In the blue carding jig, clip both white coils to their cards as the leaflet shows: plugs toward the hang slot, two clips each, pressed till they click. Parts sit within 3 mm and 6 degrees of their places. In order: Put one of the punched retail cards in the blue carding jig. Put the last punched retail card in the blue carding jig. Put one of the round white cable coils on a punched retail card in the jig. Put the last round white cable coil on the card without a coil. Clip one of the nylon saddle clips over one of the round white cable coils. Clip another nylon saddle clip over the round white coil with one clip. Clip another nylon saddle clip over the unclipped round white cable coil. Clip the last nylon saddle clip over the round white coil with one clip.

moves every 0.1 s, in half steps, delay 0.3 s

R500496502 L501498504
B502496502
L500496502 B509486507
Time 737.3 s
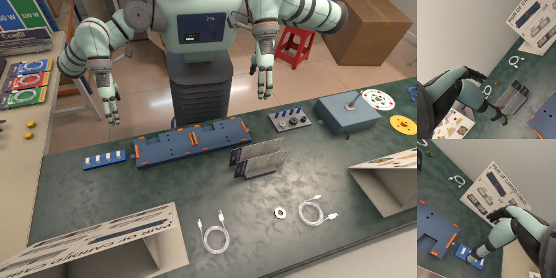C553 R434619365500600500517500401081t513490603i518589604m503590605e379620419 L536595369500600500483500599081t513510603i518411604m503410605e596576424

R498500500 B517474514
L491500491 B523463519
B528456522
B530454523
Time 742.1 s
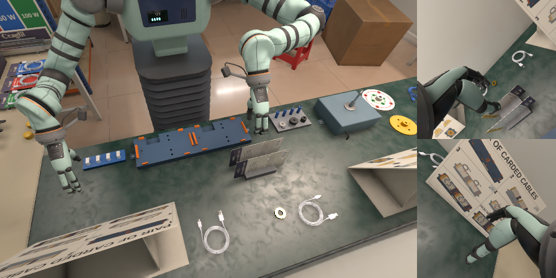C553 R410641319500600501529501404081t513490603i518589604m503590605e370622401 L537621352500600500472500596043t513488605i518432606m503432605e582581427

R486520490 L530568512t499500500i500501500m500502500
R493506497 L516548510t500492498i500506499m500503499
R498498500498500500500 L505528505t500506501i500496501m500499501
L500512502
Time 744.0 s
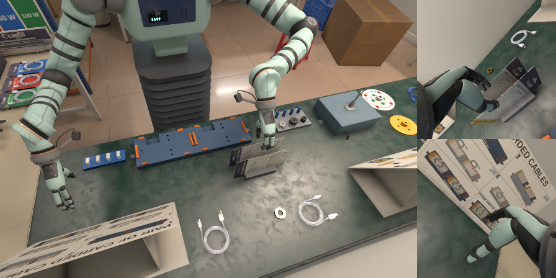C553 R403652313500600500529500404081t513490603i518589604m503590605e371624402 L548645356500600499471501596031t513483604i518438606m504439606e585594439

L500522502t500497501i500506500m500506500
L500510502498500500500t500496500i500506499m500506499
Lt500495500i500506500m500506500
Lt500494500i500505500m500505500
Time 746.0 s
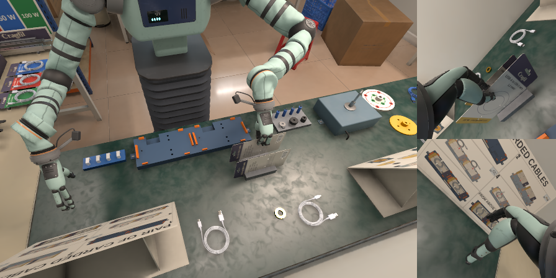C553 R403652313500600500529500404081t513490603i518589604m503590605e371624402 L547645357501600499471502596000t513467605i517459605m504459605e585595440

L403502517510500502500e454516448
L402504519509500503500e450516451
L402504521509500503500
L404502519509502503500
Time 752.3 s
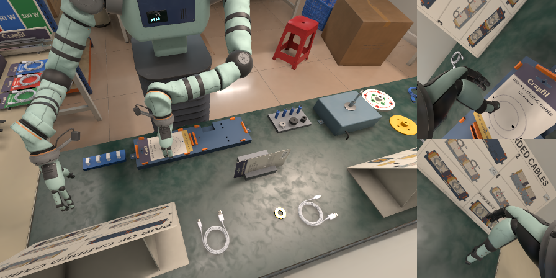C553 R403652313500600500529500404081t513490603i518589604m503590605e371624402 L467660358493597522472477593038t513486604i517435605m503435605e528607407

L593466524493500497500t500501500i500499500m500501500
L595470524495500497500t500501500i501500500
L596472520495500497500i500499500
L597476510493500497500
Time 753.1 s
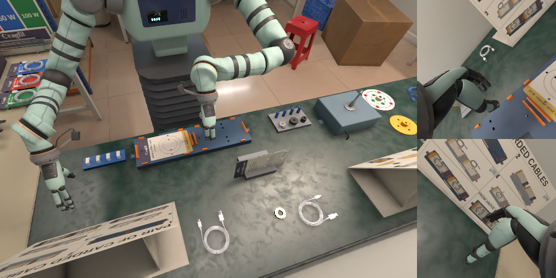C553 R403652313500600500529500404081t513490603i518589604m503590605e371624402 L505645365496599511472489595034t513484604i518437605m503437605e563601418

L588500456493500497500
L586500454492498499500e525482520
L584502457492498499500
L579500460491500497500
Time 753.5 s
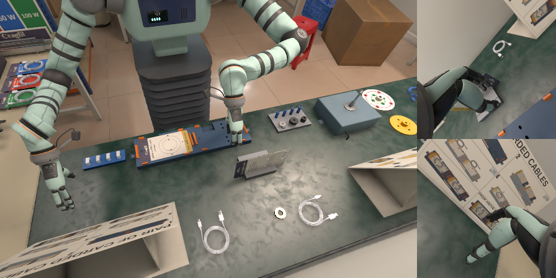C553 R403652313500600500529500404081t513490603i518589604m503590605e371624402 L525644357498600506472494596034t513484604i518437605m503437605e575598427

L572500465493500497500
L551500476496500499500
L530498487496500499500
L514498496
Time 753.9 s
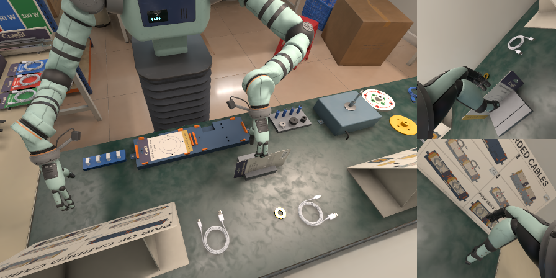C553 R403652313500600500529500404081t513490603i518589604m503590605e371624402 L543645347499600501471499596034t513484604i518437605m503437605e580594430

hold
hold
hold
hold
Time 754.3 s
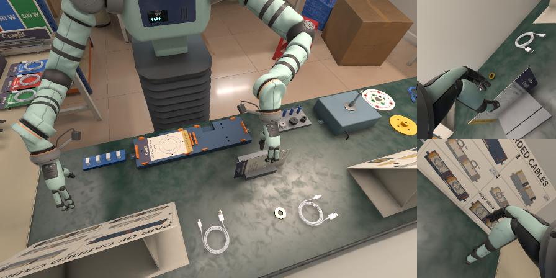C553 R403652313500600500529500404081t513490603i518589604m503590605e371624402 L549645344500600499471501596034t513484604i518437605m503437605e581594431

L498498502
L498498500
hold
L498496502
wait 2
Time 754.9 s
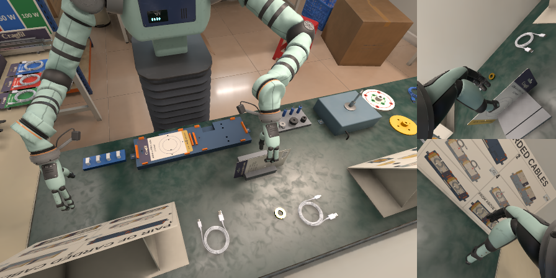C553 R403652313500600500529500404081t513490603i518589604m503590605e371624402 L549645344500600499471501596034t513484604i518437605m503437605e580594431

L507506503t500495500i500505500m500505500
L511516504
L511528504t500495500i500505500m500505500
L509534503t500496500i500505500m500505500
L503530504t500496500i500505500m500505500
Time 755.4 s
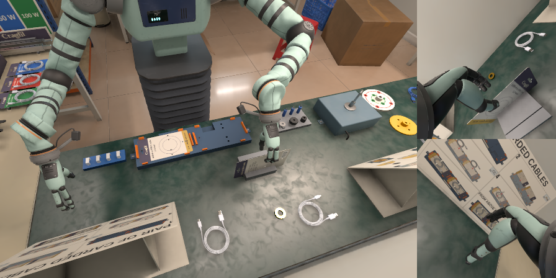C553 R403652313500600500529500404081t513490603i518589604m503590605e371624402 L550646344500600499471501596029t513482604i518440605m503440605e580594431

L501522504t500496500i500505500m500505500
L500510502t500496500i500505500m500505500
Lt500496500i500505500m500505500
Lt500496500i500505500m500505500
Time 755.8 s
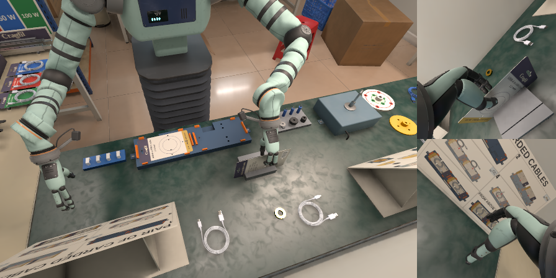C553 R403652313500600500529500404081t513490603i518589604m503590605e371624402 L551654344500600499471501596018t513477604i518446605m503446605e580597433

Lt500496500i500505500m500505500
Lt500495500i500505500m500506500
Lt500495500i500506500m500505500
Lt500495500
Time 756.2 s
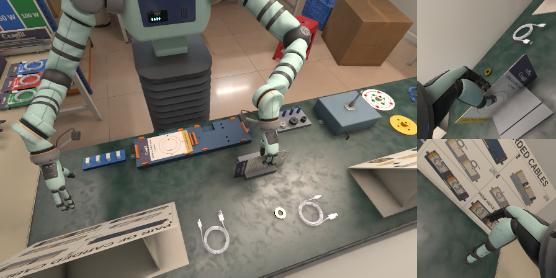C553 R403652313500600500529500404081t513490603i518589604m503590605e371624402 L551655344500600499471501596008t513472605i518452606m503452606e579598433

Lt500495500
Lt500497499i500503499m500502499
Lt500494497i500505498m500504498
L500496502t501490496i499508497m500505498
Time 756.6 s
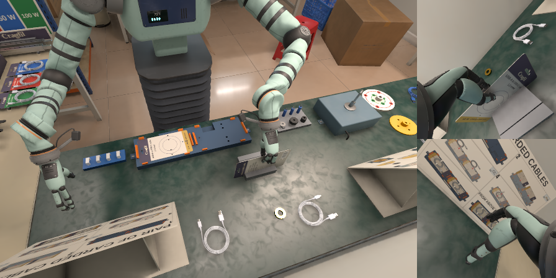C553 R403652313500600500529500404081t513490603i518589604m503590605e371624402 L551655344500600499471501596000t513468605i518457606m503457606e579598433

L500486502t501489496
L498470502t501489496m501504498
L497450505
L494436511502500500500
L477450532506500501500
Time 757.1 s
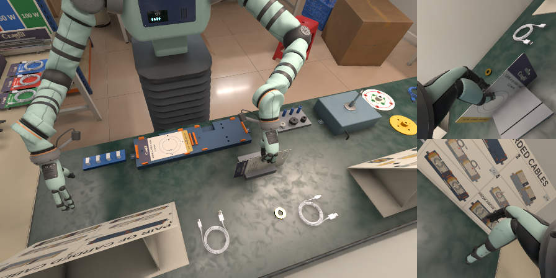C553 R403652313500600500529500404081t513490603i518589604m503590605e371624402 L551654344500600499471501596000t513467604i517458605m503458606e579598433

L456474553510500502500e510484502
L444492569513500504500e507492505
L437504578515500506500e503502506
L435508581517500505500
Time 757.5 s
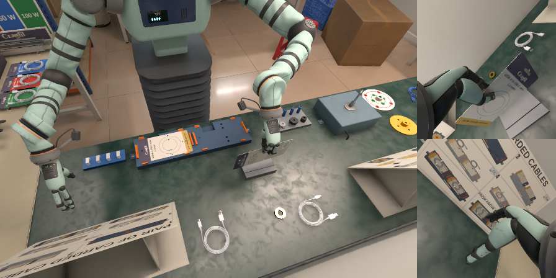C553 R403652313500600500529500404081t513490603i518589604m503590605e371623402 L549643348500600501471499596000t513467604i517458605m504458605e582593433

L435510581517500505500
L435508581515500506500
L435508579515500504500
L438508574515500504500
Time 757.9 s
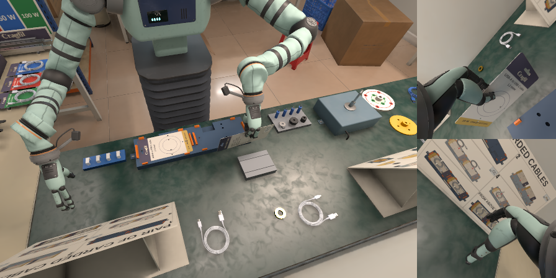C553 R403652313500600500529500404081t513490603i518589604m503590605e371624402 L535643364497599511471489595000t513467604i517458605m504458605e583593435

L445506567515500504500
L461504548511500504500
L476502530507500503500
L490500516504500501500
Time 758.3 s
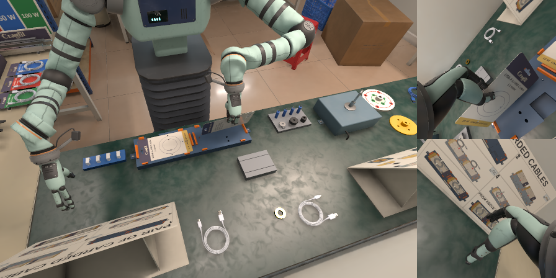C553 R403652313500600500529500404081t513490603i518589604m503590605e371624402 L521645381494598521472478593000t513467604i517458605m504458605e582595433

hold
hold
L499504504500504502500
L499510504496506503500
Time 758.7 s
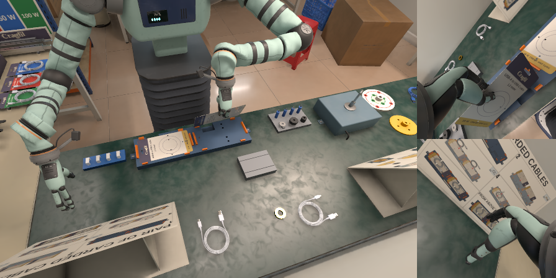C553 R403652313500600500529500404081t513490603i518589604m503590605e371624402 L515646388492596526472473592000t513467604i517458605m504458605e580596432

L501512504496506501500
L501514506498506500500
L499512504
L498510502
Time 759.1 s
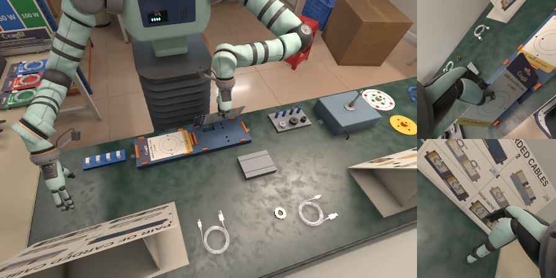C553 R403652313500600500529500404081t513490603i518589604m503590605e371624402 L515648389491596525475473593000t513467604i517458605m504458605e580597433

hold
hold
hold
L502498500t501495498i500504499m500502499
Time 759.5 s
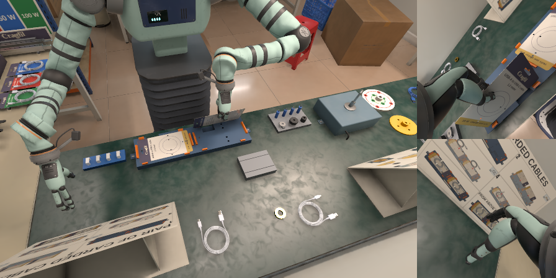C553 R403652313500600500529500404081t513490603i518589604m503590605e371624402 L515651389492596525477474594000t513467604i517458605m504458605e580599434

L503500495500498500500t500499500i500501500m500501500
L504504489t500501500i500499500m500499500
L506508485500498500500t500501500i500498500m500498500
L507512481t500502500i500497500m500497500
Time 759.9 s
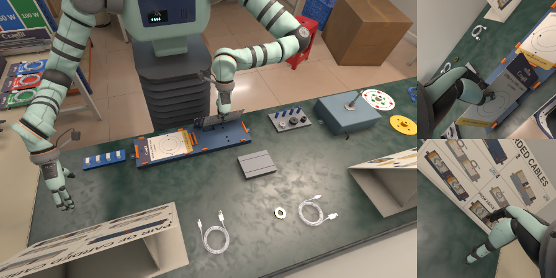C553 R403652313500600500529500404081t513490603i518589604m503590605e371624402 L515651389492597525477474594000t513467604i517458605m504458605e580600434

L507514479500498498500t500503500i500497500m500497500
L507518481t500508500i500489500m500490500
L507522481498498500500t500513500i500485500m500487500
L505526483498498500500t500517500i500482500m500483500
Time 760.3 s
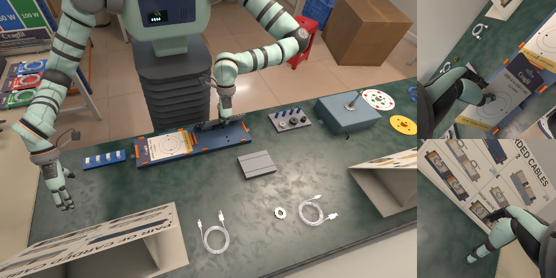C553 R403652313500600500529500404081t513490603i518589604m503590605e371624402 L516654385492596525476473593000t513469605i517456605m504456606e579600434

L506526487500498498500t500514500i500485500m500485500
L505528491t500508500
L503530493t500503500
L501526496498498500500m500498500
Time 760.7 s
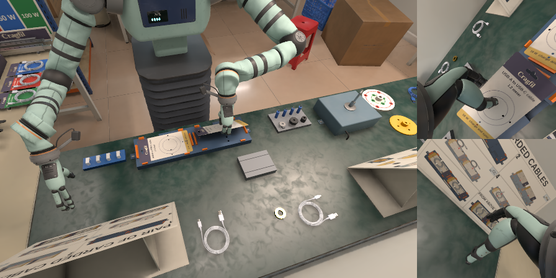C553 R403652313500600500529500404081t513490603i518589604m503590605e371624402 L517659380492596525474474593027t513481605i518441606m504443606e577603433

L502518498
L503510495500498500500
L505502491
L504496487
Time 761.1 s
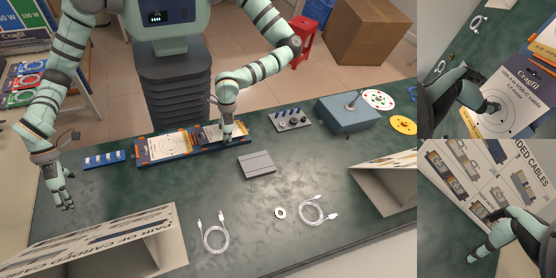C553 R403652313500600500529500404081t513490603i518589604m503590605e371624402 L518666378492596525473474593044t513489605i518432605m504433606e575606433

L504496489
L503496493
hold
hold
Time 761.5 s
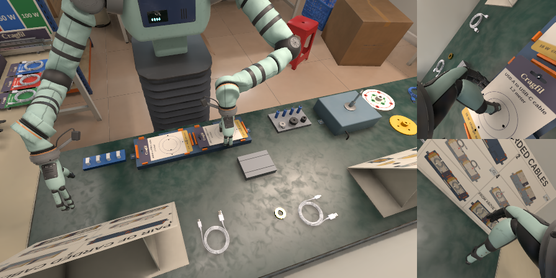C553 R403652313500600500529500404081t513490603i518589604m503590605e371624402 L519667376492596525472473592044t513489605i518432605m504433606e574607433

hold
hold
hold
L502498502
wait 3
L500484502
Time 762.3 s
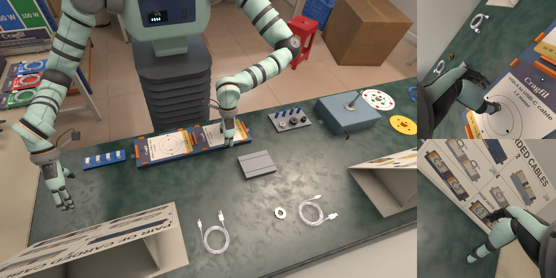C553 R403652313500600500529500404081t513490603i518589604m503590605e371624402 L519667375492596525472474592044t513489605i518432605m504433606e574607432

L500468502
L500448502
L500434502
L500444502
L501464504
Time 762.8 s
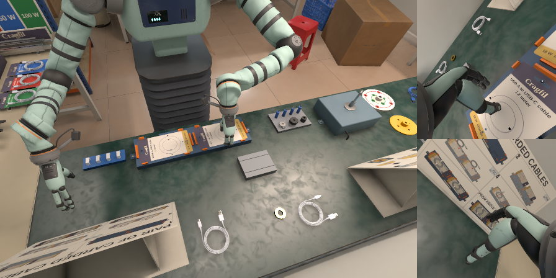C553 R403652313500600500529500404081t513490603i518589604m503590605e371624402 L519663375492597525472474592044t513489605i518432605m504433606e575605432

L500480502
hold
hold
hold
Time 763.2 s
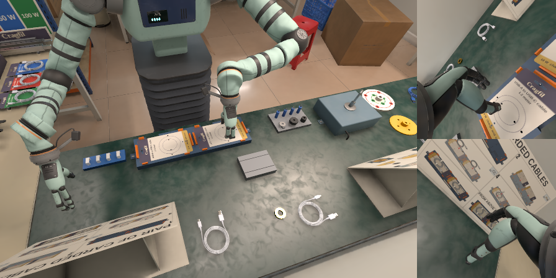C553 R403652313500600500529500404081t513490603i518589604m503590605e371624402 L519653375492597525472474592044t513489605i518432605m504433606e577599430

B502504500
B506515500
B511529500
B515540501
B517547501
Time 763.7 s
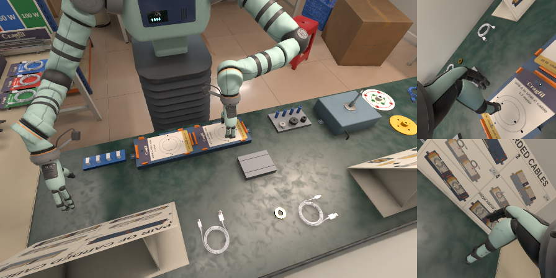C553 R403652313500600500529500404081t513490603i518589604m503590605e372624402 L519652375492597525472474592044t513489605i518432605m504433606e578599430

B517547500
B515541500
B511529501
B505514501
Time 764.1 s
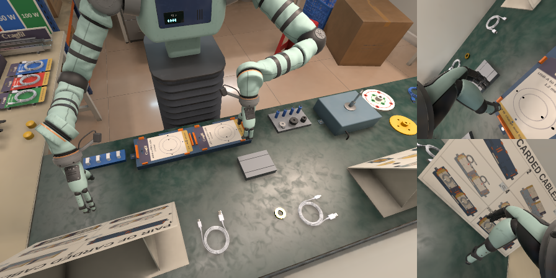C553 R422652311500600500529500404081t513490603i518589604m503590605e390624400 L538653373492596525472474592044t513489605i518432605m504433606e596599429

hold
hold
hold
L506498501500500500500
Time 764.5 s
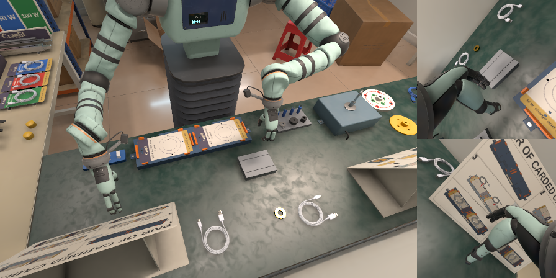C553 R437651311499600500529500404081t513490603i518589604m503590605e403624400 L553653373491596525472473592044t513489605i518432605m504433606e609599428

hold
hold
L500498502
hold
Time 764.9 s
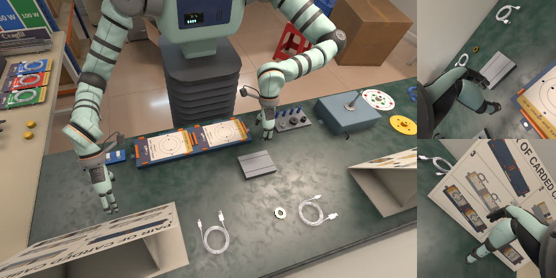C553 R435652311500600500529500404081t513490603i518589604m503590605e403624400 L551652373493597525472474592044t513489605i518432605m504433606e609599428

hold
R500496502
R502494502 L502496502
Re499508494 Le503504495
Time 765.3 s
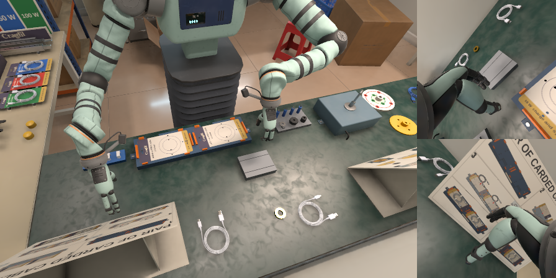C553 R436652311500600500529500404081t513490603i518589604m503590605e403624400 L552652373492596525472474592044t513489605i518432605m504433606e609599428

Re495516491 Le507510491
R500496502e492522489 L500496502e508514487
Re492524487 Le510514486
Re492526485 Le510516484
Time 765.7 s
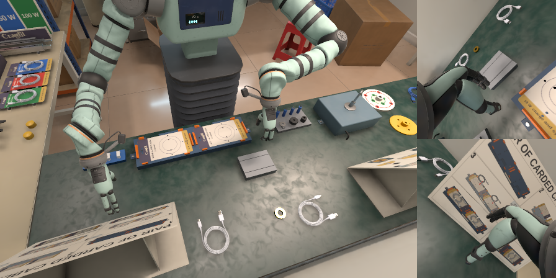C553 R436652311500600500529500404081t513490603i518589604m503590605e403624400 L552652373492596525472474592044t513489605i518432605m504433606e609599428

Re492526485 Le509516482
Re491524483 Le509514482
Re494522485 L500496502e507512483
R500498502e494518487 L500498502e506510487
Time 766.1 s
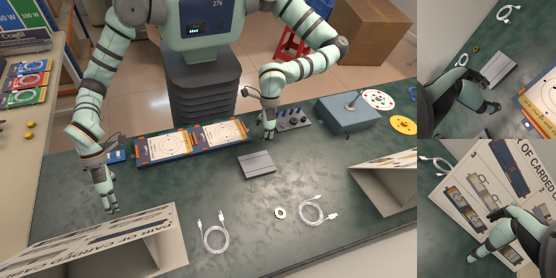C553 R436652311500600500529500404081t513490603i518589604m503590605e401630397 L551652373492597525472474592044t513489605i518432605m504433606e611603425

Re497512490 L500498502e502508490
Le501506494
hold
hold
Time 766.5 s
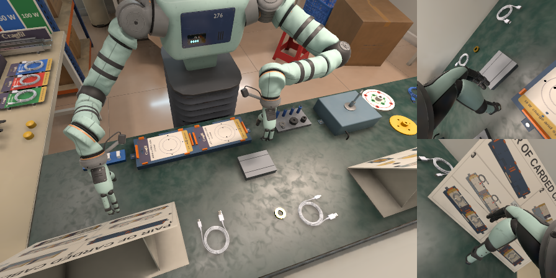C553 R436652310500600500529500404081t513490603i518589604m503590605e399635394 L552652373492597525472474592044t513489605i518432605m504433606e613605422

hold
hold
hold
Li500499500
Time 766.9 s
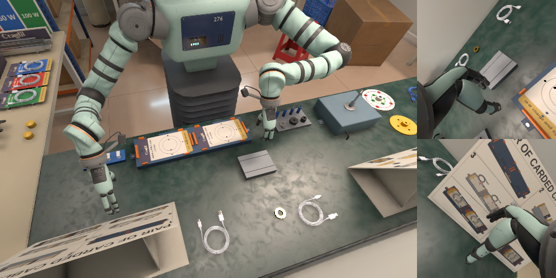C553 R436652310500600500529500404081t513490603i518589604m503590605e398636394 L552652373493597525472474592044t513489605i518432605m504433606e614606421

Lt500505501i499494501m500509496
Lt500513500i498486500m500523483
Lt500518499i496482499m501528468
Lt500516498i496486498m501519465
Lm501508476
hold
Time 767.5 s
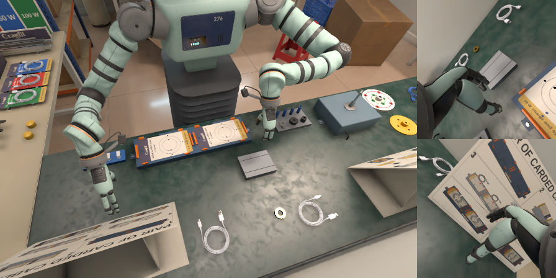C553 R436652310500600500529500404081t513490603i518589604m503590605e399636394 L552652373492596525472474592046t513492605i517428606m504438603e614606421

Lm500501495
hold
L504498497t500495501i500505501
L508500489498498500500t500491500i500511495
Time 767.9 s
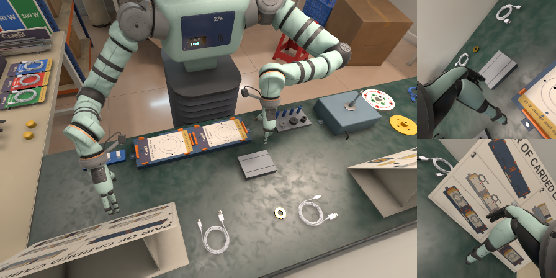C553 R436652310500600500529500404081t513490603i518589604m503590605e399636394 L552652373492596525472474592059t513510603i513413604m505463565e614606421

L518504473496494499500t500489495i500512491
L527506453493492497500t500487489i500509488
L537508436493490497500t500489487i500508489
L543512427491488495500t501489491i501510494
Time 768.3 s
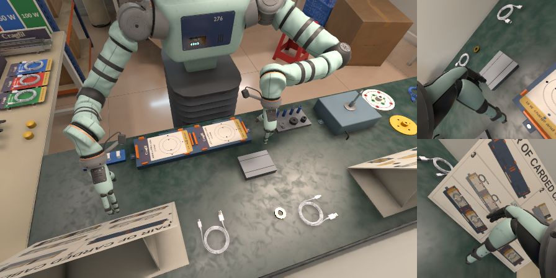C553 R436652310500600500529500404081t513490603i518589604m503590605e399636394 L552653372492597525472474592055t513507604i513417606m505464562e614606421

L547512422489488494500t501490495i501510497
L546512420489488496500t500494499i500501499
L546512420489488496500t500495499i501506499m500500499
L546512420489488494500t499501500i500502500m501500500
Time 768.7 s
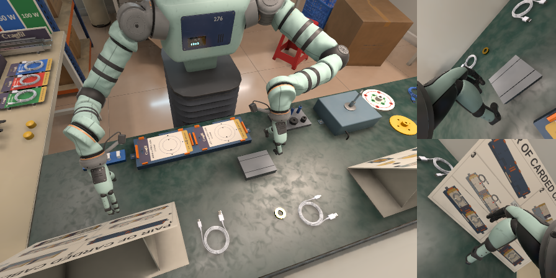C553 R436652310500600500529500404081t513490603i518589604m503590605e399636394 L560655357493598520463479591029t513490592i513434592m505464562e612608419

L546512420487488494500t500499500m500500501
L546512418487486496500t500498500
L543518425487486496500t501496499i501505499m500500499
L538528433489488494500t501489497i502512496m500500497
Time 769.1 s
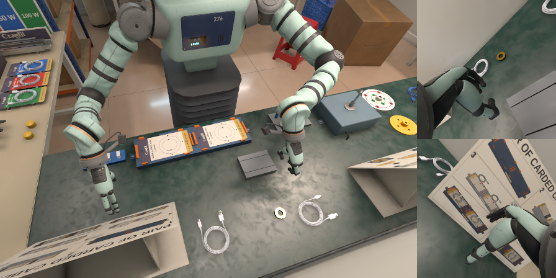C553 R436652310500600500529500404081t513490603i518589604m503590605e399636394 L570659339495599513455486588019t513483590i514440591m505464562e607610415

L532536445489490494500t500498500i500502500m500499500
L524542458489490496500t500502501i499495502m500500501
L518538471491492495500m500500502
L512528484493496497500
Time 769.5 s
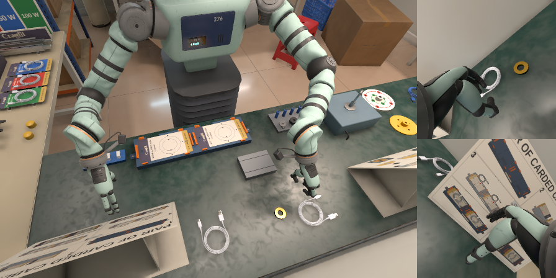C553 R436652310500600500529500404081t513490603i518589604m503590605e399636394 L580664321497600506446493584012t514479590i515445590m505464561e598611408

L505516493496498499500
L502504500496498499500
hold
hold
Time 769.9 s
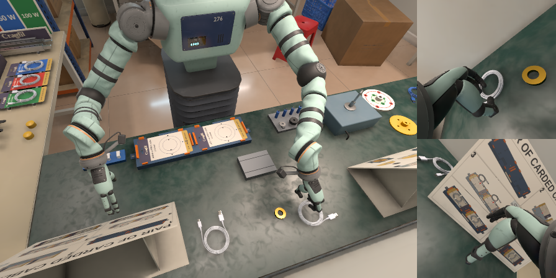C553 R436652310500600500529500404081t513490603i518589604m503590605e398636394 L584673314499600501441499581016t514480590i514441592m505464562e590614404

L501496504500500500500
hold
hold
hold
hold
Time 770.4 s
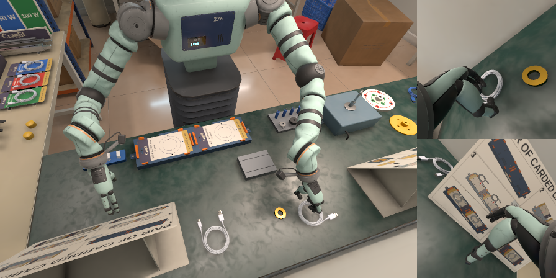C553 R436652310500600500529500404081t513490603i518589604m503590605e398636394 L584673313500600500440500580016t514481590i514440592m505464562e589614404

hold
hold
L501496506
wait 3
L500498502
hold
L500498502
hold
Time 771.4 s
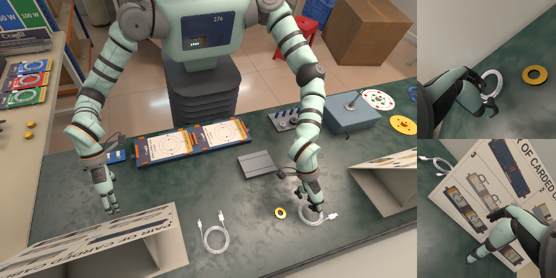C553 R436652310500600500529500404081t513490603i518589604m503590605e398636394 L584673314500600500440500580016t514481590i514440592m505464562e590614404

hold
hold
L501494504
hold
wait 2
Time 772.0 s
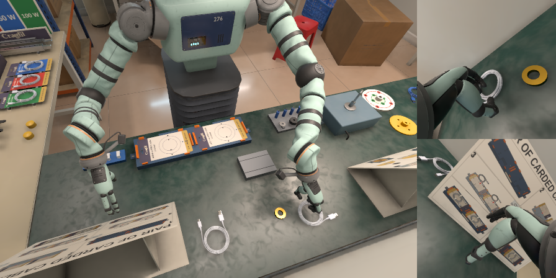C553 R436652310500600500529500404081t513490603i518589604m503590605e398636394 L584674313500600500440500580016t514481590i514440592m505464562e589614404

L500498502
hold
hold
hold
hold
